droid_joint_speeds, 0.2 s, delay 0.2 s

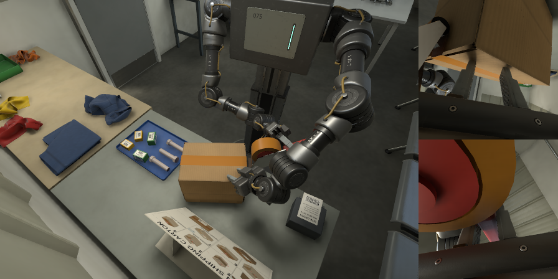R joints 31 -3 -91 88 45 -7 -38, 457 225 303, 66 71 26, -21 50 -84, 22. L joints 85 12 -125 51 -25 63 41, 595 60 219, -36 -69 -63, 89 -46 1, 38. Torso joints 884. Base. Camera 992 188 941, -55 -31 -78, -45 89 -4

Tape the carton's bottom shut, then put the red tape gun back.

[-0.03, 0.08, 0.09, 0.11, 0.07, 0.07, 0.34, 1.00, -0.01, 0.00, 0.00, -0.01, 0.00, 0.00, 0.00, 0.66, 0.003, 0.000, 0.000, 0.00]
